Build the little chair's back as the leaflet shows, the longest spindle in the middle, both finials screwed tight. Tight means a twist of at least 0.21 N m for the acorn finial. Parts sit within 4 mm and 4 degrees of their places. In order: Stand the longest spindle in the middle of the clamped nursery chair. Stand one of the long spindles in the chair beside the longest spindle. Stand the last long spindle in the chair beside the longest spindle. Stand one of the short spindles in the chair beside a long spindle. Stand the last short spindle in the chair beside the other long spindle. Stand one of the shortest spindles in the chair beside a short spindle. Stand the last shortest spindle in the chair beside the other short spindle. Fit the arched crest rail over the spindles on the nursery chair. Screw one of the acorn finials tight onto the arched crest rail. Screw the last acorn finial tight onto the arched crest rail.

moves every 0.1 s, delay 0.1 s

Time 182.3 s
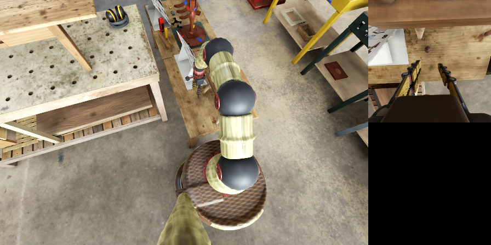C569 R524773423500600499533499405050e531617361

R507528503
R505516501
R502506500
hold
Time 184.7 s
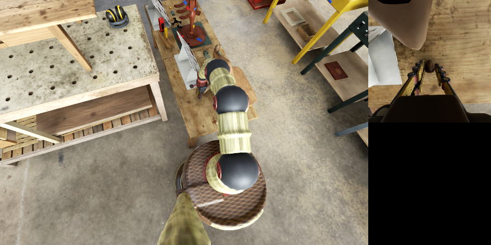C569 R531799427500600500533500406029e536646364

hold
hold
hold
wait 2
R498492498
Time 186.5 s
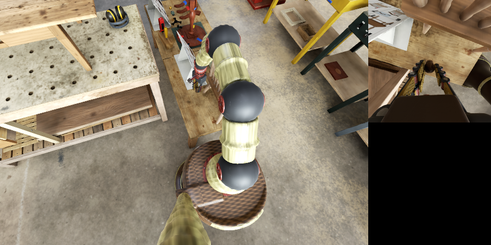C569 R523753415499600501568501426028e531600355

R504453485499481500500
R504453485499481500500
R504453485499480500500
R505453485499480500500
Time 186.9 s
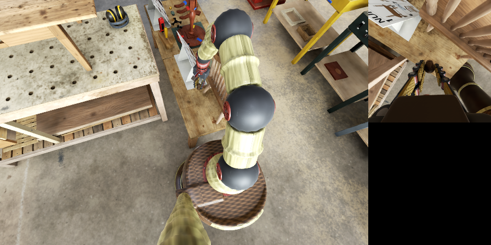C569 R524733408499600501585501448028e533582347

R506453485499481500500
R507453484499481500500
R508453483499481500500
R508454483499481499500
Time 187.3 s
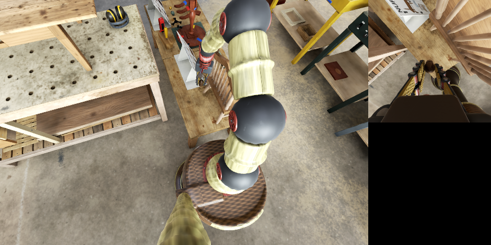C569 R527714402499600500596501474028e535566336

R509454483499481499500
R510455482500480500500
R511455481500480500500
R513455481499481500500
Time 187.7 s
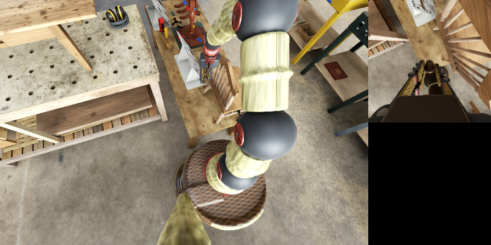C569 R530696395499600501600501502028e538553323

R514455481499481500500
R514457481499481500500
R516458480499481500500
R520459479499481499500
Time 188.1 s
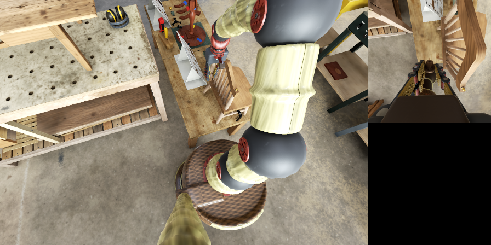C569 R537675386499600501595501533028e542540304

R525463479499481499500
R532470480499481500500
R538477481499481500500
R544487483500481500500
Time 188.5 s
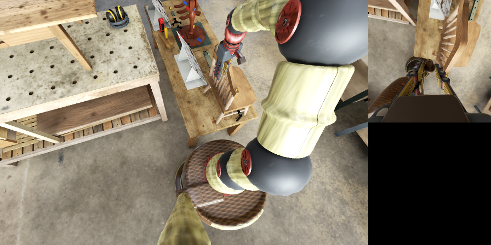C569 R549663378499600500582501558028e546534292

R546494484500481499500
R544500487500482499500
R539503490499484499500
R528504493499488499500
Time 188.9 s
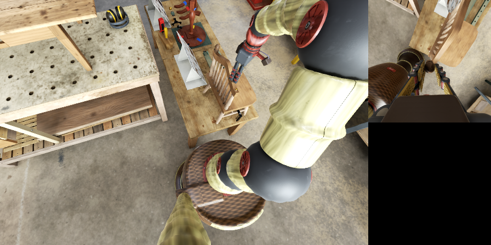C569 R565662373499600500566501575028e549533289

R517502496500493499500
R508500497
R503499498500499499500
R500498498
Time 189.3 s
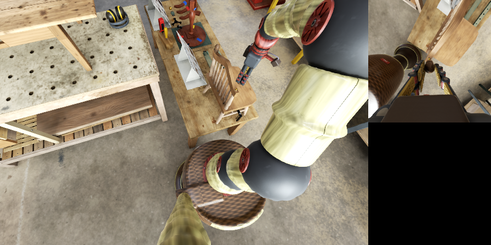C569 R571664372499600500559500581028e551534289

hold
hold
R500499499
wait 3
R499504499
R499511498
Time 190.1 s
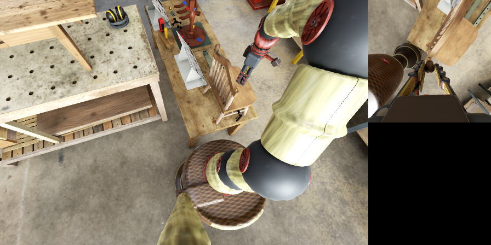C569 R572664372500600500559500581028e551534290

R498519498
R498524499
R498523499
R499518498
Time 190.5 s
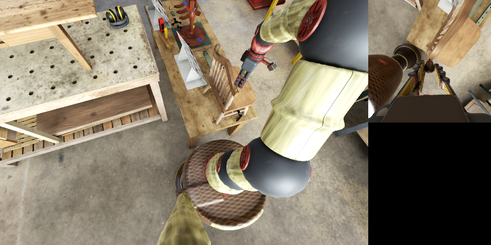C569 R571673372500600499559501581028e552537295

R500511498
R500507498501500500500
R500506498
hold
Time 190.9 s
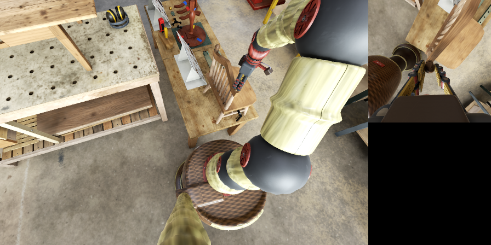C569 R571677372500600500559500581028e553538297

hold
R500502497
R501499497
R501496496
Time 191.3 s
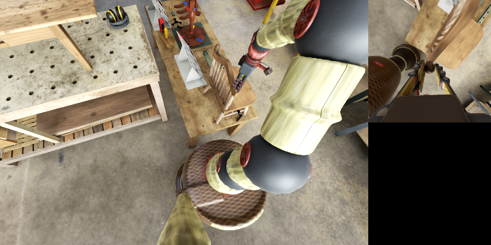C569 R571677373500600501559500581028e553538297

R501493496
R501493498
hold
hold
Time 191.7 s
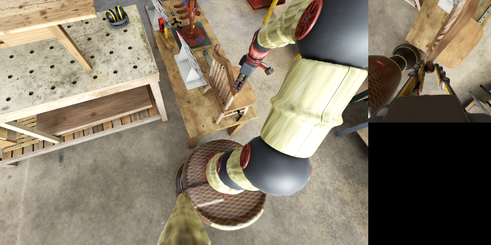C569 R571675371500600500559500581028e552537295

hold
hold
hold
hold
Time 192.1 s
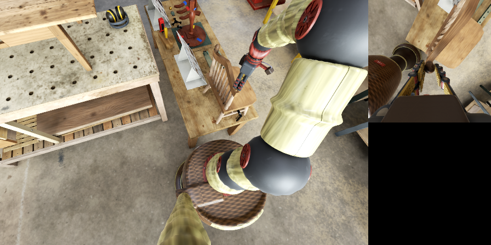C569 R571675372500600500559500581028e552537295

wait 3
R500501499
R500503498
R500505498
R499505499
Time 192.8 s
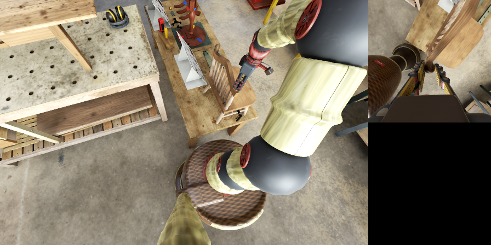C569 R571676372500600500559500581028e553537296

hold
hold
R500500499
R499497499
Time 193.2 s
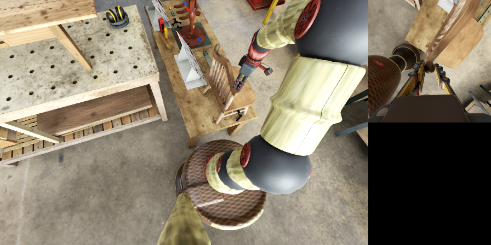C569 R571677372500600500559500581028e553538297

R499495498
R498494497
hold
hold
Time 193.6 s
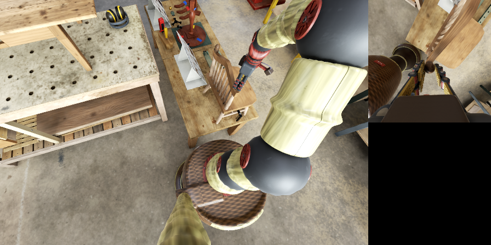C569 R571676371500600500559500581028e552537295

R500498499
R500498500
hold
hold
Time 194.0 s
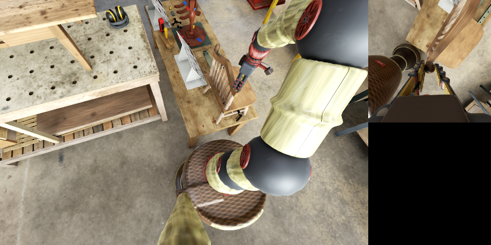C569 R571675371500600500559500581028e552537295

hold
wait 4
R500501499
R500503498499500499500
R500504498
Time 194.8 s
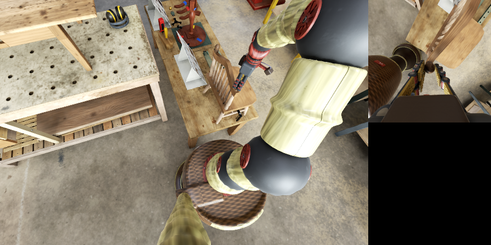C569 R571676371500600500559500581028e552537295

R499504499500500500500
R499503499
hold
hold
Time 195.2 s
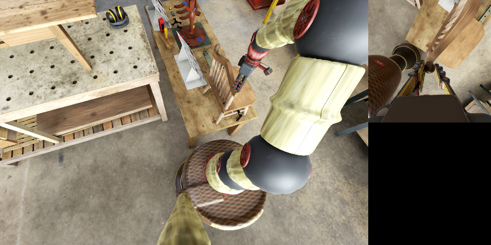C569 R571677372500600500559500581028e552538297

R500500499
R500496499
R501494500
R502494499
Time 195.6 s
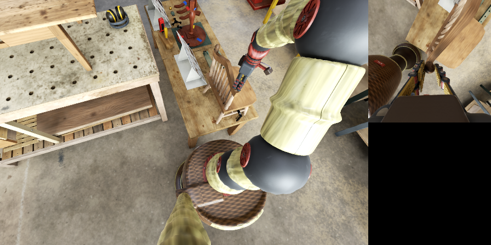C569 R571676372500600499559500581028e552538296

hold
hold
R500498499
hold
hold
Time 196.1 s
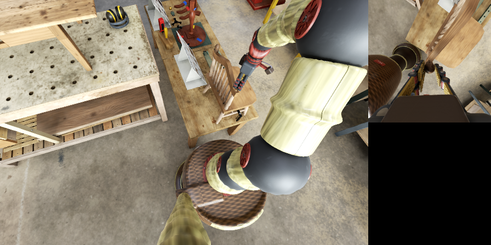C569 R571675372500600499559500581028e552537296

hold
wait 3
R499501499
R499503499
R500504499
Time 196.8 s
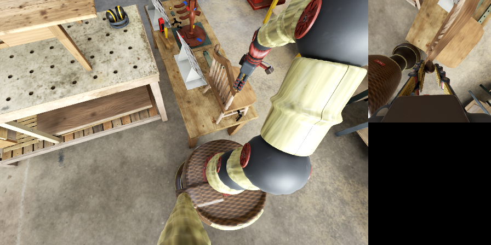C569 R571676372500600499559500581028e552537296

R500504499
R500503499
R500503499501500500500
hold
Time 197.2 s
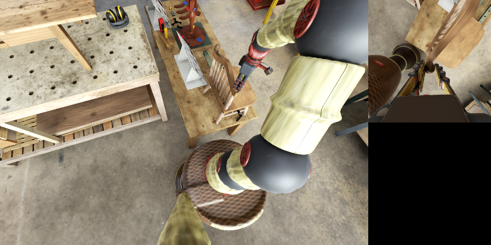C569 R571677372500600500559500581028e553538297

hold
R500500499
R500496499
R499494497
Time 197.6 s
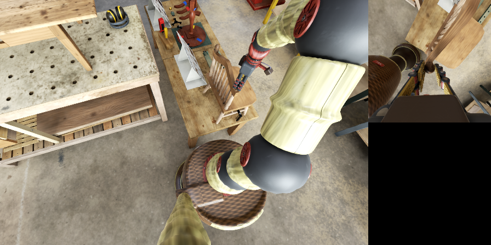C569 R571677372500600500559500581028e553538297

R499494495
hold
R500497498
hold
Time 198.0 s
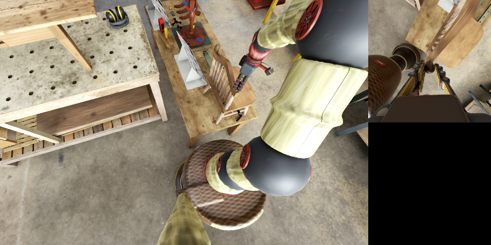C569 R571676371500600500559500581028e552537295

hold
hold
hold
hold
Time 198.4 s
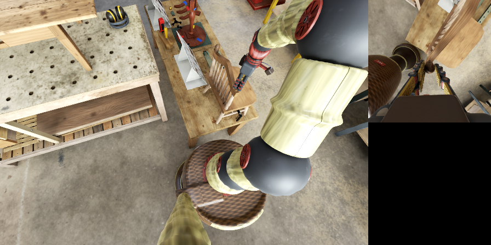C569 R571675371500600500559500581028e552537295

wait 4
R500500499
R500503499
R500505499
R500505499
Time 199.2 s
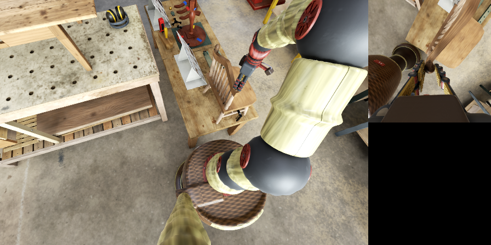C569 R571676371500600500559500581028e552537296

R500503499500500500500
hold
hold
R500499499
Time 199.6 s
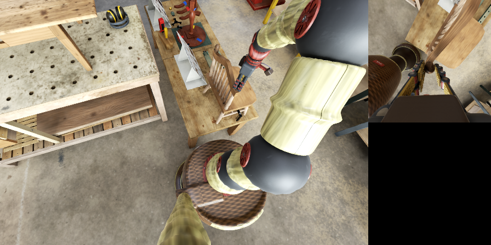C569 R571677372500600500559500581028e553538297

R500496499
R500494500
R499494501
R499495501
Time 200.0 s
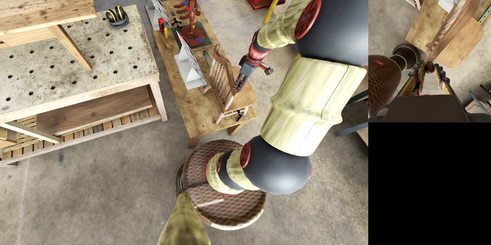C569 R571676372500600500559500581028e552537296

hold
hold
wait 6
R500501498
R500503498
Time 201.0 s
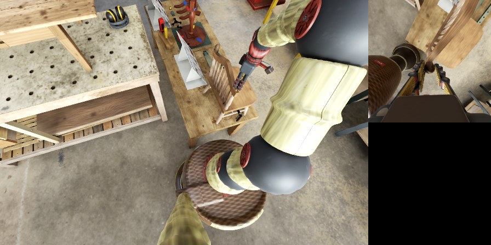C569 R571675372500600500559500581028e552537296

R500505498
R500505499
R500503499
hold
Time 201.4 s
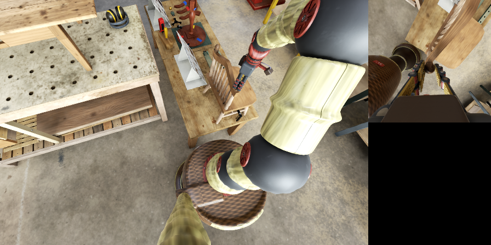C569 R571677372500600500559500581028e553538297

hold
R500499499
R499496499
R498494498
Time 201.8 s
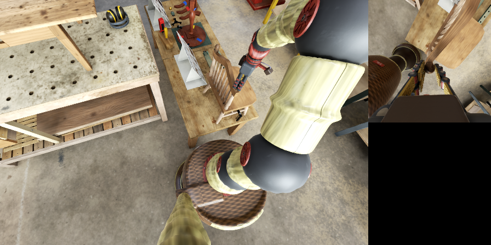C569 R571677372500600500559500581028e553538297

R498494496
R498495496
R499497498
hold
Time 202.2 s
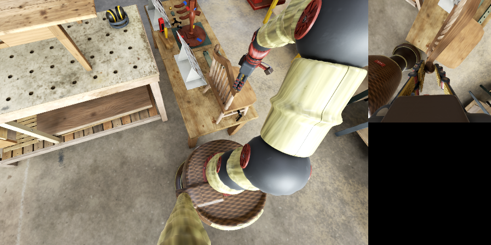C569 R571676371500600500559500581028e552537295

hold
hold
hold
hold
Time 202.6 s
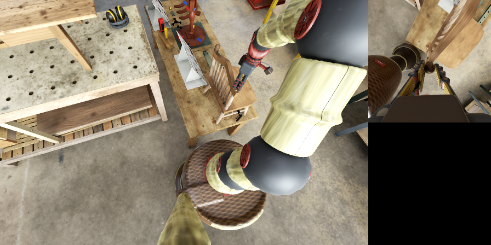C569 R571676372500600500559500581028e552537295

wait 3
R500500499
R499503499
R499505499
R500504499
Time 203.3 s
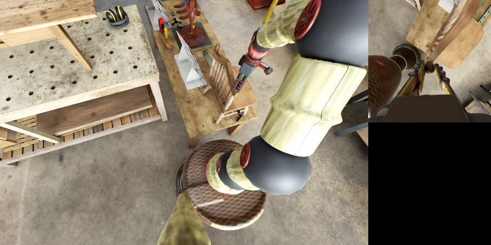C569 R570676372500600500559500581028e552537296

R500502499
hold
hold
R500498499
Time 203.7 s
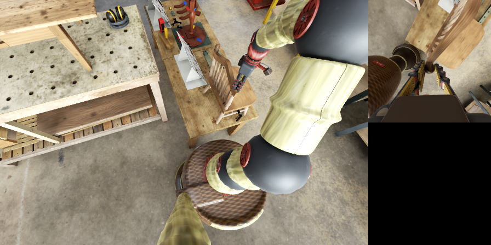C569 R571677372500600500559500581028e553538297

R501495499
R502493498
R503494497
R503496498
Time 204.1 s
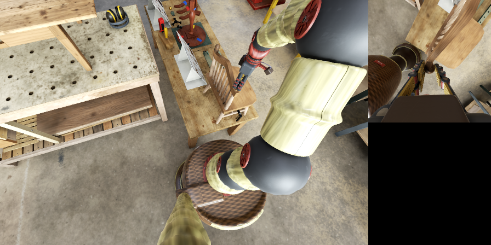C569 R571676371500600500559500581028e552537296

hold
hold
hold
hold
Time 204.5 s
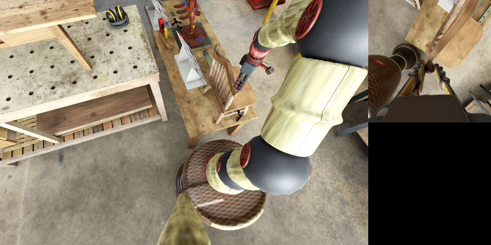C569 R572675372500600500559500581028e552537296

hold
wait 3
R499501499
R499503498
R500504498
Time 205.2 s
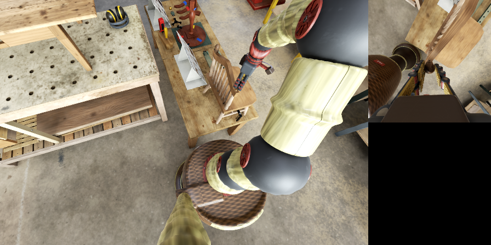C569 R572676372500600500559500581028e553537296

R500504499
R500503499
hold
hold
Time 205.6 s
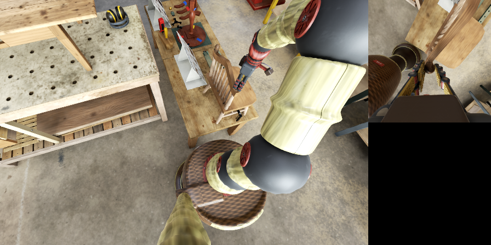C569 R572677372500600500559500581028e553538297

R500499499
R499495499
R498494498
R497494496
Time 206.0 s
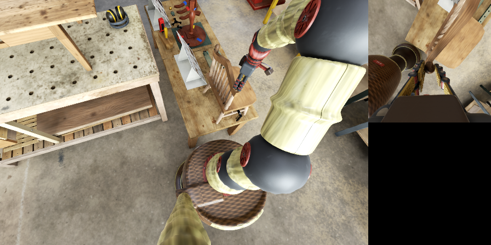C569 R571677372500600500559500581028e553538296

hold
R499497498
hold
hold
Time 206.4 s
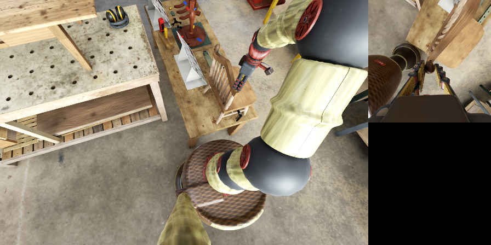C569 R571675371500600500559500581028e552537295

hold
hold
hold
hold
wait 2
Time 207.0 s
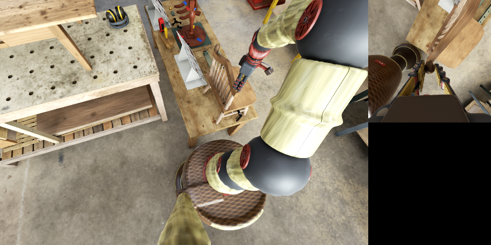C569 R571675371500600500559500581028e552537295

R499500499
R499502499
R500504499
R500505499
R500503499
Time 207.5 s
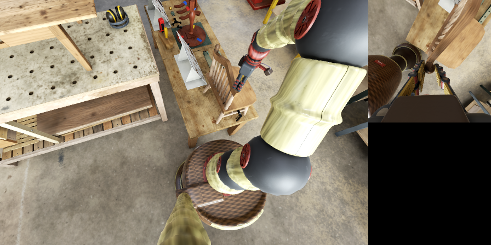C569 R571677371500600500559500581028e552537296

hold
hold
R500499499
R500496499
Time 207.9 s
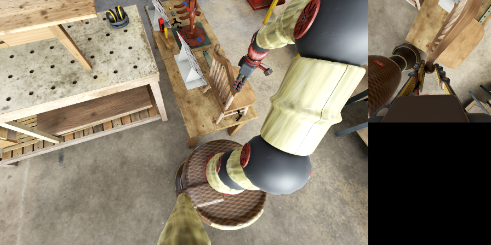C569 R571677372500600500559500581028e553538297

R500494500
R500493500
R500495500
hold
